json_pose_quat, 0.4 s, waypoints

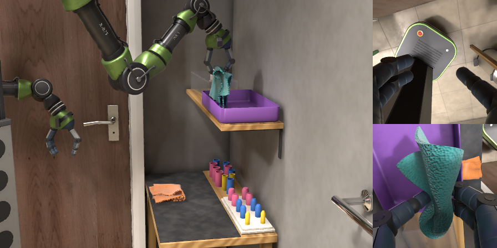R 593 -392 1245, 4 -4 -100, -67 74 -6, 8, tips 0 -12 143, 12 13 145, -12 13 145. L 258 60 955, 0 0 -100, 45 -89 0, 56, tips 0 37 145, 12 -36 147, -12 -36 146. Base. Camera -812 -1319 1480, 77 59 -24, 61 -79 0
{"right": {"position": [0.593, -0.392, 1.245], "rotation": [0.012, -0.361, 0.932, -0.028], "gripper": 0.008, "thumb": [0.000, -0.012, 0.143], "index": [0.012, 0.013, 0.145], "middle": [-0.012, 0.013, 0.145]}, "left": {"position": [0.258, 0.060, 0.955], "rotation": [0.000, -0.973, -0.232, -0.001], "gripper": 0.056, "thumb": [0.000, 0.037, 0.145], "index": [0.012, -0.036, 0.147], "middle": [-0.012, -0.036, 0.146]}, "base": [0.000, 0.000, 0.000]}

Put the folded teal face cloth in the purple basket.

{"right": {"position": [0.627, -0.424, 1.198], "rotation": [0.009, -0.367, 0.930, -0.025], "gripper": 0.000, "thumb": [0.000, -0.004, 0.140], "index": [0.012, 0.005, 0.142], "middle": [-0.012, 0.005, 0.142]}}
